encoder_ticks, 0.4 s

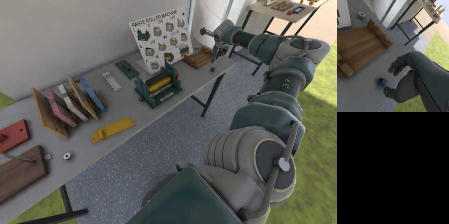R joints 110 83 -121 67 -117 60 -115, 460 -712 98, 0 0 -100, 33 -94 0, 35, tips 15 22 124, 24 71 126, 6 72 126, -10 40 66, -22 39 60. Torso joints 637. Base. Head -39 57. Camera 105 -48 547, 43 -35 -84, -63 -77 0
3296,2997,668,2808,721,2733,734,35,15,22,124,24,71,126,6,72,126,-10,40,66,-22,39,60,637,0,0,2048,1601,2692

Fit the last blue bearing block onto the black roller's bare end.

3282,2994,668,2773,740,2704,696,35,15,22,125,24,72,126,6,72,126,-10,40,66,-22,39,60,637,0,0,2048,1601,2692
